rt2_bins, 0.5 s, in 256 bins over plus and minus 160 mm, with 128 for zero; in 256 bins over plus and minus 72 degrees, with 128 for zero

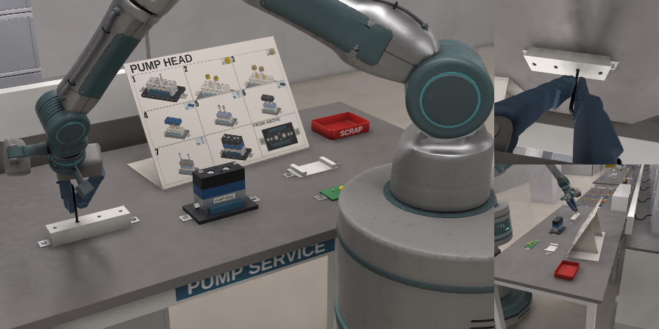R 444 552 75, 49 0 -87, 1 100 0, 4. Base. Camera -852 577 675, 88 -26 -39, -29 -95 -3

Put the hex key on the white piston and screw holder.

0 128 128 116 128 128 128 198 128 128 128
